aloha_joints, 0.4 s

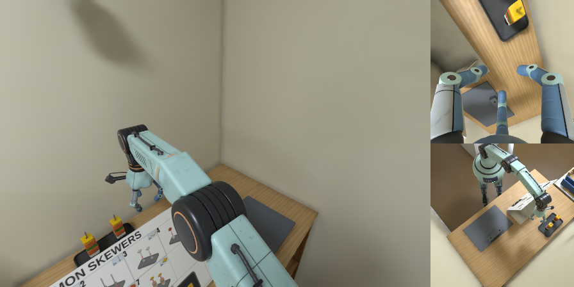R joints -27 55 35 -2 80 51, 628 324 235, 9 5 -99, 91 -40 7, 59, tips 0 -38 147, 33 19 146, -33 19 147. Torso joints 317. Base. Camera 58 191 738, 86 -19 -47, -21 -98 0
[-0.479, 0.953, 0.612, -0.032, 1.400, 0.889, 0.42, 0.000, -0.038, 0.147, 0.033, 0.019, 0.146, -0.033, 0.019, 0.147, 0.317, 0.000, 0.000, 0.000]

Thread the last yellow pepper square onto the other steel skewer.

done
